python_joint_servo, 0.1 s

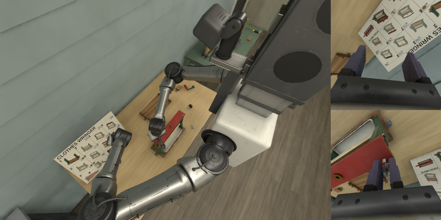R joints 73 -4 -112 97 -110 73 -47, 331 122 247, 1 0 -100, 43 90 1, 16. L joints 90 60 -116 121 49 -62 12, 484 300 344, 42 6 -91, 80 45 40, 74. Torso joints 667. Base. Camera 120 449 1203, 24 -48 -85, -86 -51 4
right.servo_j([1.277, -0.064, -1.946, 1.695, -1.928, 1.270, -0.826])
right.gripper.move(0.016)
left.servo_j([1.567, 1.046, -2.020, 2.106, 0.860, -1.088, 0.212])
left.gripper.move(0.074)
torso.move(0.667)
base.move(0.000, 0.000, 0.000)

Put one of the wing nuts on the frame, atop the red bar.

right.servo_j([1.271, -0.066, -1.950, 1.683, -1.920, 1.270, -0.837])
right.gripper.move(0.000)
